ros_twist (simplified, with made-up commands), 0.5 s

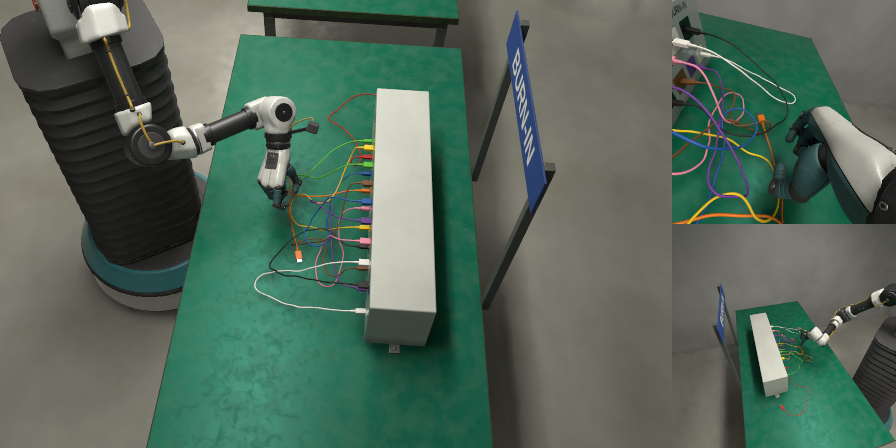R 283 -578 80, 23 -30 -93, -80 -60 0, 18, tips 17 24 107, 17 71 108, 7 44 74, -10 40 66, -22 39 59. Base. Camera -98 -1458 1344, 29 50 -82, 89 -46 3

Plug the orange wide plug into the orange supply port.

twist: {linear: {x: -0.053, y: -0.106, z: -0.033}, angular: {x: 0.10, y: 0.05, z: -0.72}}
gripper: {position: 0.018}
thumb: {thumb_x: 0.000, thumb_y: 0.000, thumb_z: 0.000}
index: {index_x: 0.000, index_y: 0.000, index_z: 0.000}
middle: {middle_x: 0.000, middle_y: 0.000, middle_z: 0.000}
ring: {ring_x: 0.000, ring_y: 0.000, ring_z: 0.000}
little: {little_x: 0.000, little_y: 0.000, little_z: 0.000}
cmd_vel: {linear: {x: 0.000, y: 0.000}, angular: {z: 0.000}}
